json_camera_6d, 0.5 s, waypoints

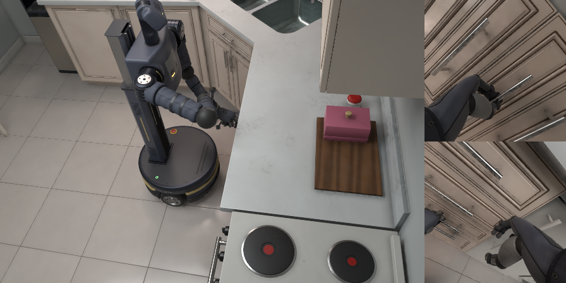R 97 -91 2021, 18 64 75, 96 4 -27, 44, tips 15 17 125, 24 76 126, 6 76 125, -10 40 66, -22 40 59. L 233 -98 2276, 76 51 40, -61 38 69, 0, tips 16 -42 123, 24 -48 124, 5 -44 121, -10 -42 56, -22 -42 51. Base. Camera 2196, -11 -63 -77
{"right": {"position": [0.097, -0.091, 2.021], "rotation": [0.208, -0.766, 0.608, 0.961, 0.045, -0.272], "gripper": 0.044, "thumb": [0.015, 0.017, 0.125], "index": [0.024, 0.076, 0.126], "middle": [0.006, 0.076, 0.125], "ring": [-0.010, 0.040, 0.066], "little": [-0.022, 0.040, 0.059]}, "left": {"position": [0.233, -0.098, 2.276], "rotation": [-0.200, 0.771, -0.604, -0.613, 0.383, 0.691], "gripper": 0.000, "thumb": [0.016, -0.042, 0.123], "index": [0.024, -0.048, 0.124], "middle": [0.005, -0.044, 0.121], "ring": [-0.010, -0.042, 0.056], "little": [-0.022, -0.042, 0.051]}, "base": [0.000, 0.000, 0.000]}

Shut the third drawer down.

{"right": {"position": [0.096, -0.091, 2.021], "rotation": [0.208, -0.766, 0.608, 0.961, 0.044, -0.273], "gripper": 0.044, "thumb": [0.015, 0.017, 0.125], "index": [0.024, 0.077, 0.126], "middle": [0.006, 0.076, 0.125], "ring": [-0.010, 0.040, 0.066], "little": [-0.021, 0.040, 0.059]}, "left": {"position": [0.240, -0.099, 2.269], "rotation": [-0.200, 0.772, -0.603, -0.609, 0.383, 0.694], "gripper": 0.000, "thumb": [0.022, -0.080, 0.098], "index": [0.017, -0.027, 0.112], "middle": [0.004, -0.032, 0.113], "ring": [-0.010, -0.043, 0.056], "little": [-0.021, -0.041, 0.051]}, "base": [0.000, 0.000, 0.000]}
